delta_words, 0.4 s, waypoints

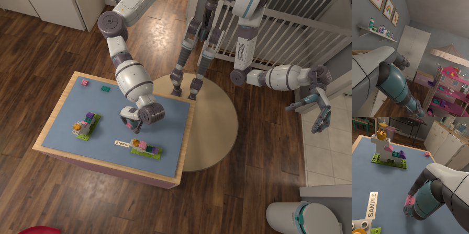R -155 956 354, -13 98 -15, -78 -1 63, 13, tips 21 34 153, 23 80 155, 9 55 80. L 647 699 322, -73 43 -53, -36 41 84, 119, tips 21 13 152, 30 -130 154, 6 -130 154. Base. Camera 1022, 10 91 39, 99 -11 0

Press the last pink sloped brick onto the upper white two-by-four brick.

R left 77 up 53 near 4 ccw 7 close 13t501512497i502488497m500500499 L right 0 B500500500
